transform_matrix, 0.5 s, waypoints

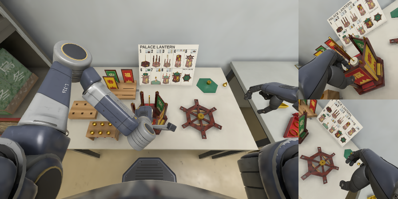R 348 -431 333, 0 1 -100, 97 26 1, 52, tips 15 13 124, 24 80 125, 7 80 125, -10 41 66, -21 39 59. L 343 2 191, 12 -6 -99, -99 -6 -12, 12, tips 15 -28 125, 15 -66 126, 6 -43 73, -10 -41 63, -22 -40 58. Base. Head 0 57. Camera 102 -2 749, 54 0 -84, 0 -100 0
right matrix: -0.258 0.966 0.003 0.348 0.966 0.258 0.010 -0.431 0.009 0.006 -1.000 0.333; gripper: 0.052; thumb: 0.015 0.013 0.124; index: 0.024 0.080 0.125; middle: 0.007 0.080 0.125; ring: -0.010 0.041 0.066; little: -0.021 0.039 0.059
left matrix: 0.054 -0.991 0.121 0.343 -0.996 -0.062 -0.060 0.002 0.067 -0.118 -0.991 0.191; gripper: 0.012; thumb: 0.015 -0.028 0.125; index: 0.015 -0.066 0.126; middle: 0.006 -0.043 0.073; ring: -0.010 -0.041 0.063; little: -0.022 -0.040 0.058
base: 0.000 0.000 0.000
head: 0.001 1.001

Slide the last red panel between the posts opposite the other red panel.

right matrix: -0.258 0.966 0.003 0.348 0.966 0.258 0.010 -0.431 0.008 0.006 -1.000 0.333; little: -0.022 0.039 0.059
left matrix: 0.042 -0.993 0.106 0.377 -0.998 -0.048 -0.051 0.033 0.056 -0.103 -0.993 0.251; middle: 0.006 -0.043 0.074; ring: -0.010 -0.040 0.066; little: -0.022 -0.039 0.059
head: 0.003 0.998
